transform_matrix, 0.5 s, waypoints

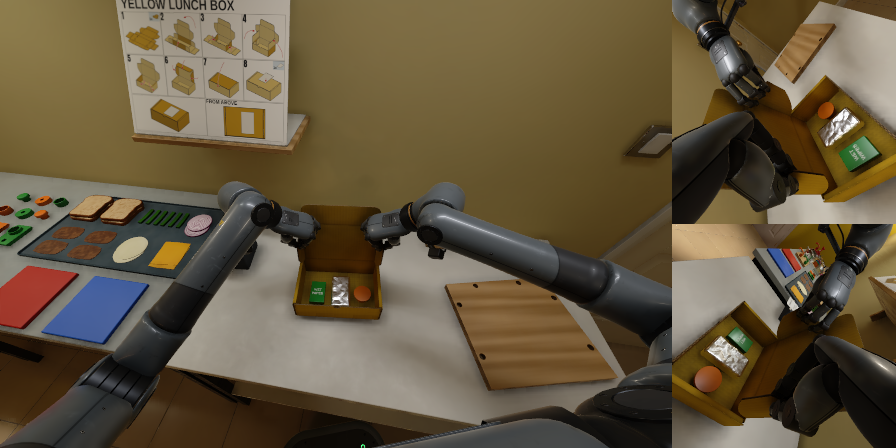R 518 -185 996, 26 -8 -96, 29 96 0, 0, tips 16 29 123, 23 42 122, 6 46 124, -14 68 120. L 557 15 994, 28 -2 -96, 8 100 0, 0, tips 17 -30 123, 23 -43 122, 6 -46 124, -15 -69 120. Base. Camera 129 -12 1508, 68 -10 -72, -15 -99 0
right matrix: -0.921 0.293 0.258 0.518 0.281 0.956 -0.081 -0.185 -0.271 -0.002 -0.963 0.996; gripper: 0.000; thumb: 0.016 0.029 0.123; index: 0.023 0.042 0.122; middle: 0.006 0.046 0.124; ring: -0.014 0.068 0.120
left matrix: -0.956 0.080 0.282 0.557 0.078 0.997 -0.020 0.015 -0.283 0.003 -0.959 0.994; gripper: 0.000; thumb: 0.017 -0.030 0.123; index: 0.023 -0.043 0.122; middle: 0.006 -0.046 0.124; ring: -0.015 -0.069 0.120
base: 0.000 0.000 0.000

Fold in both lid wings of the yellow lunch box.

right matrix: -0.733 0.285 0.618 0.474 0.243 0.958 -0.153 -0.177 -0.636 0.038 -0.771 0.969; thumb: 0.020 0.055 0.114; index: 0.022 0.032 0.117; middle: 0.006 0.039 0.120; ring: -0.014 0.066 0.120
left matrix: -0.763 0.086 0.641 0.513 0.044 0.996 -0.082 0.023 -0.645 -0.035 -0.763 0.966; thumb: 0.020 -0.055 0.113; index: 0.022 -0.032 0.117; middle: 0.006 -0.038 0.119; ring: -0.014 -0.064 0.120
